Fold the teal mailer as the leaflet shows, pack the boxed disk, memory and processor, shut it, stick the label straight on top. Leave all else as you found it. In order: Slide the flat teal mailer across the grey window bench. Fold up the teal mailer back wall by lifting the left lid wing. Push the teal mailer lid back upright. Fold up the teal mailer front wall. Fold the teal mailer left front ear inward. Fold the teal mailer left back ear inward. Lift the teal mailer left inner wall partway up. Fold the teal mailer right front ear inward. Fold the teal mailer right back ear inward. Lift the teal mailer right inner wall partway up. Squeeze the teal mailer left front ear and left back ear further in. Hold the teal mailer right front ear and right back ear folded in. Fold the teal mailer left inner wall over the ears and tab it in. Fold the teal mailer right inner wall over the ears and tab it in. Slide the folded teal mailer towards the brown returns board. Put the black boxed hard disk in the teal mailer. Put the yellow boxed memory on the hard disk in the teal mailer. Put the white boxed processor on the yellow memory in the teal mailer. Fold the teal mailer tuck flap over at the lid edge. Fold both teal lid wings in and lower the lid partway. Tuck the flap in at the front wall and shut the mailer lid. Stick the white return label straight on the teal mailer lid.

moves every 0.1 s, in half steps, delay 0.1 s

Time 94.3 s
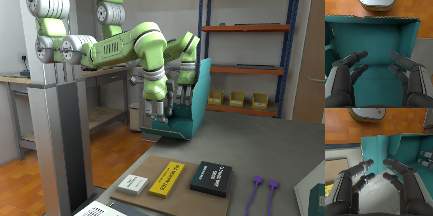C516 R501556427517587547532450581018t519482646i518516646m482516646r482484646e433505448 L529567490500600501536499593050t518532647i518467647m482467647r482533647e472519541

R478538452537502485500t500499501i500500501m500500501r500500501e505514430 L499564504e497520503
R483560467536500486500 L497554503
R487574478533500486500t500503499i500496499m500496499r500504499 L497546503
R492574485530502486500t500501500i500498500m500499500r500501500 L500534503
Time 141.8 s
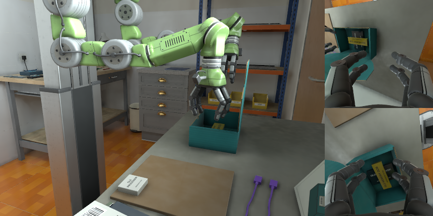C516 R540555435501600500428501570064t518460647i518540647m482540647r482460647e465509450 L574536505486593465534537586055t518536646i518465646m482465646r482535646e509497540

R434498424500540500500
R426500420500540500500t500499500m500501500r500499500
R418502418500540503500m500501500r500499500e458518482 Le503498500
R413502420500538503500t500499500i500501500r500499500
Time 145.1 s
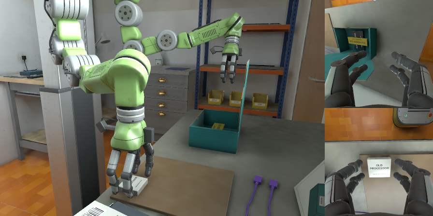C516 R485578373500600500537500593072t518456647i518544647m482544647r482456647e440521436 L574536505486593465534537586055t518536646i518465646m482465646r482535646e509497540

hold
Rt500503500i500497500m500497500r500503500
Rt500505500i500495500m500495500r500505500
Rt500505500
Rt500505500i500495500m500495500r500505500
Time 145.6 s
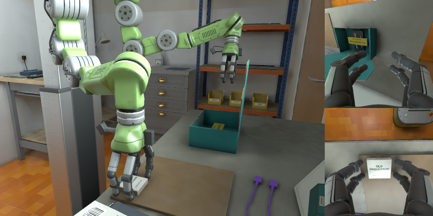C516 R485579373500600499537500593068t518458647i518542647m482542647r482458647e440522436 L574536505486593465534537586055t518536646i518465646m482465646r482535646e509497540

Rt500505500i500495500m500495500r500505500
Rt500505500i500495500m500495500r500505500
Rt500505500i500495500m500495500r500505500
Rt500505500i500495500m500495500r500505500
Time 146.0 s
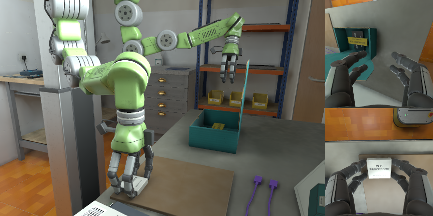C516 R485579373500600499537500593056t518464647i518536647m482536647r482464647e440522436 L574536505486593465534537586055t518536646i518465646m482465646r482535646e509497540

Rt500499500i500499500m500499500r500505500
Rt500504499i500494499m500494499r500506499
Rt500509498i500487497m500487497r500512497
Rt500513497i500481496m500481496r500517496
hold
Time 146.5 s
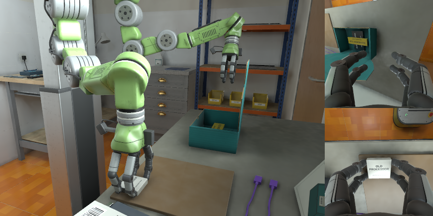C516 R485579373500600500537500593051t518467646i518534646m482534646r482467646e440522436 L574536505486593465534537586055t518536646i518465646m482465646r482535646e509497540

hold
R497456503
R501414508
R511398530
R521416555503500500500
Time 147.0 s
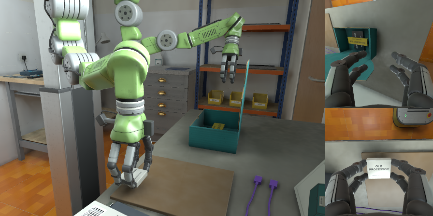C516 R486569374500600499537501593051t518467646i518534646m482534646r482467646e440516437 L574536505486593465534537586055t518536646i518465646m482465646r482535646e509497540

R539436574
R556458582
R568478583
R575488578
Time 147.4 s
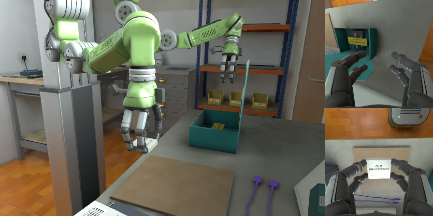C516 R495557389500600499537500593051t518467646i518534646m482534646r482467646e441511442 L574536505486593465534537586055t518536646i518465646m482465646r482535646e509497540

R579492577
R579494577
R578494575
R578494575
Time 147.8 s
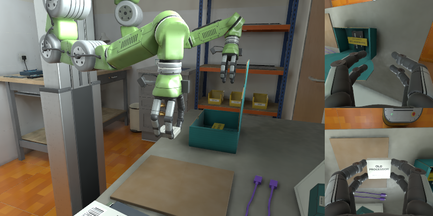C516 R511556404500600500537500593051t518467646i518534646m482534646r482467646e448509444 L574536505486593465534537586055t518536646i518465646m482465646r482535646e509497540

R578494575
R578494578
R574496580
R570498581
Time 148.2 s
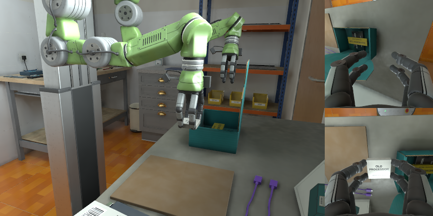C516 R525555418500600500537500593051t518467646i518534646m482534646r482467646e455507446 L574536505487593465534537586055t518536646i518465646m482465646r482535646e509497540

R563502586
R558506589
R555508592
R553508591
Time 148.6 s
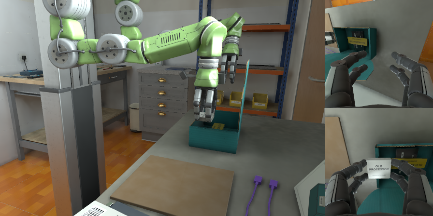C516 R541556438500600500537500593051t518467646i518534646m482534646r482467646e466504451 L574536505487593465534537586055t518536646i518465646m482465646r482535646e509497540

R552508593
R550508589
R531504556
R510500519
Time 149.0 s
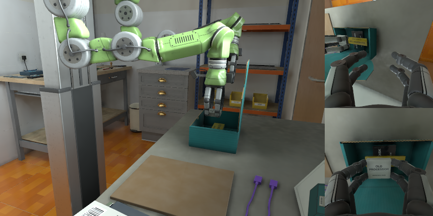C516 R552558456500600500537500593051t518467646i518534646m482534646r482467646e475502457 L574536505487593465534537586055t518536646i518465646m482465646r482535646e509497540

hold
hold
hold
hold
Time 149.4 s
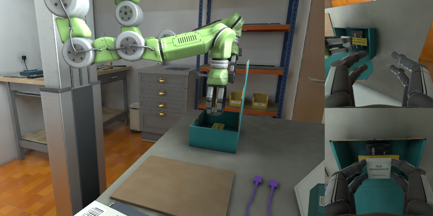C516 R552558457500600500537500593051t518467646i518534646m482534646r482467646e475502457 L574536505486593465534537586055t518536646i518465646m482465646r482535646e509497540

hold
R497498497
R495498496
hold
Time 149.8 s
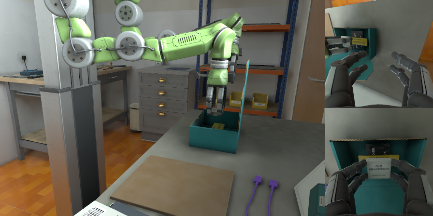C516 R552558457500600500537500593051t518467646i518534646m482534646r482467646e475502457 L574536505486593465534537586055t518536646i518465646m482465646r482535646e509497540

hold
hold
R507522495
R514546493
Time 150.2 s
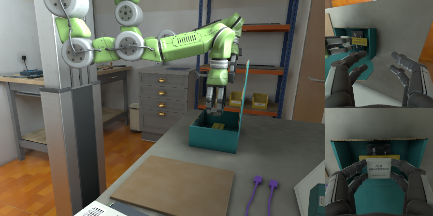C516 R552558456500600500537500593051t518467646i518534646m482534646r482467646e475503457 L574536505486593465534537586055t518536646i518465646m482465646r482535646e509497540

R512558495
R504552498
R497542500
R494532500t500509499i500487498m500487498r500513498
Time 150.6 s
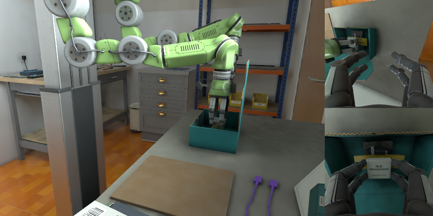C516 R555568455500600500537500593051t518467646i518534646m482534646r482467646e477507457 L575536505486593465534537586055t518536646i518465646m482465646r482535646e509497540

R496516499t500503499i500496499m500496499r500504499
Rt500499500i500501500m500501500r500499500
Rt500499500i500501500m500501500r500499500
Rt500498500i500501500m500501500r500498500
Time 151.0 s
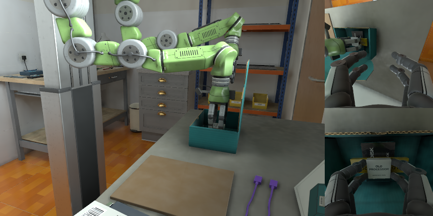C516 R554573455500600500537500593054t518465646i518535647m482535646r482465647e477509457 L574536505486593465534537586055t518536646i518465646m482465646r482535646e509497540

Rt500498500i500502500m500502500r500498500
Rt500494500i500506500m500506500r500494500
Rt500493500i500508500m500508500r500492500
R497500500t500494500i500506500m500506500
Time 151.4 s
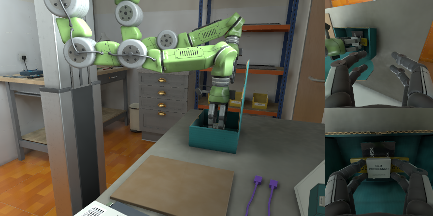C516 R554573455500600500537500593062t518461646i518539647m482539647r482461647e477509457 L574536505486593465534537586055t518536646i518465646m482465646r482535646e509497540

hold
Rr500499500
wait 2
R497468500 L495488488504514493500t500501500i500499500m500499500r500501500
R497438500 L494478476507526485500i500498500m500498500r500502500
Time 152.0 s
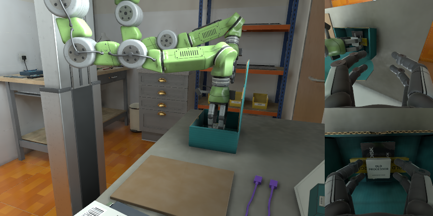C516 R554573455500600500537500593070t518457646i518543647m482543646r482457647e477509457 L574536505486593465534537586055t518536646i518465646m482465646r482535646e509497540

R497420497 L495472469510534479500
R494424495500498500500t500501500i500499500m500499500r500501500 L495472469508534478500t500502500m500498500r500502500
R493434478501488493500 L495472472508534478500
R491446458502476483500t500502500i500498500m500498500r500502500 L495474472509534481500i500498500m500498500r500502500
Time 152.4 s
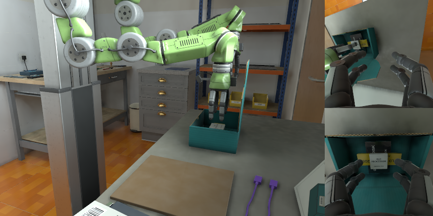C516 R554559455501600500536500593070t518457646i518543647m482543646r482457647e476503457 L574532500492596473556527578058t518537646i518463646m482463646r482537646e508496536

R489454448503470479500t500504500i500494500m500494500r500506500 L494474471509534481500m500499500
R490454444503468479500t500502500i500498500m500498500r500502500 L492472469509534481500t500502500m500498500r500502500
R489454445503470479500t500504500i500495500m500495500r500505500 L494474471508532478500
R489454445503470479500t500501500i500499500m500499500r500501500 L495474472508532478500i500498500m500498500r500502500e493496481
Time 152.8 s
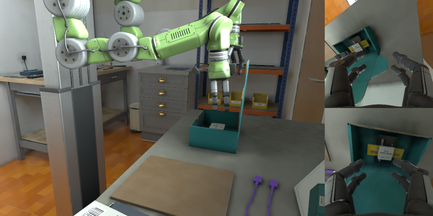C516 R553549446514599503517494598063t518460646i518539647m482539647r482461647e469504453 L574527495499598480576514563061t518538646i518462646m482462646r482539646e507496532

R490454447503470479500i500501500m500501500 L495474475509534481500
R490454447503470479500t500501500i500501500m500501500 L495472475509534481500t500501500i500498500m500498500
R490456447501470480500i500499500 L495476472507534480500r500501500
R492454445503470479500t500501500i500499500m500499500r500501500 L495474472508532478500t500502500i500498500r500502500e492502482
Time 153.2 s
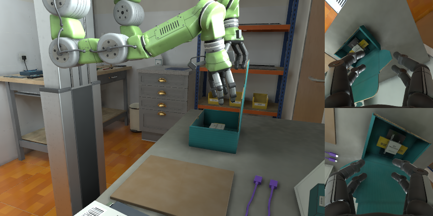C516 R552540435528596510495491599061t518461646i518539647m482539647r482462647e464505447 L574521489509598485590498544064t518540646i518460646m482460646r482540646e506495528

R492454445503470479500t500504499i500494499m500494499r500506499 L494474474510534479500
R489454445503470479500t500502500i500498500m500498500r500502500 L494474474510534479500t500502500i500498500m500498500
R490454447503470479500t500503500i500496500m500496500r500504500 L495474475507534480500e492504485
R490454447503470479500t500500501i500500501m500500501r500500501 L495474475507532480500t500502500i500498500r500502500e489500488
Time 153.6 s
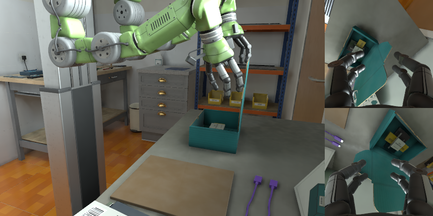C516 R551529423540590520469492595055t518465646i518535646m482536646r482465646e461503439 L573516483522597488597481517068t518542646i518458646m482458646r482542646e503496524

R490454447503470479500t500504500i500494500m500494500r500506500 L495474475507532480500
R494458449503470479500t500501500i500499500m500499500r500501500 L495476475510534479500m500498500r500502500
R503474460501472480500 L497474473510534479500t500501500
R511494472502478483500i500502500r500498500 L497474473509534481500t500502500i500498500m500498500r500502500
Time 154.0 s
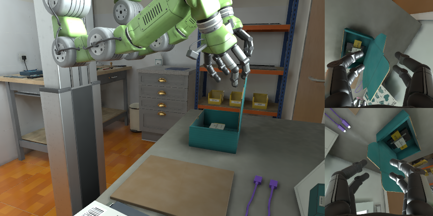C516 R550520412547582532449497586049t518467646i518532647m482533646r482468647e462500431 L573511477532594487594466493071t518543646i518457646m482457646r482543646e502498521

R509500487501486490500 L496476468507532480500
L497482461507530480500
L500500436504522483500
L503520410500512487500
